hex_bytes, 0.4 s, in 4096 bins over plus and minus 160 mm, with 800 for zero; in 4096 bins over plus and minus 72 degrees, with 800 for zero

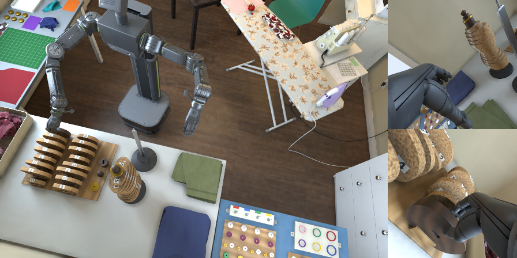R -754 1461 644, -27 96 -5, -18 -10 -98, 16, tips 13 25 104, 17 53 105, 4 53 106, -11 54 102, -23 49 92. L 62 1119 534, -8 98 -20, 34 21 92, 81, tips 13 10 103, 18 -89 104, 3 -90 105, -11 -90 102, -24 -88 86. Base. Camera 1569, 7 90 42, 100 -8 0

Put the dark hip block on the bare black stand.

7C18126F88027F37EAFC18008008008008008008008008008008008008008008008017FC801800800800000800800800800800800800800800800800800800800800800800800
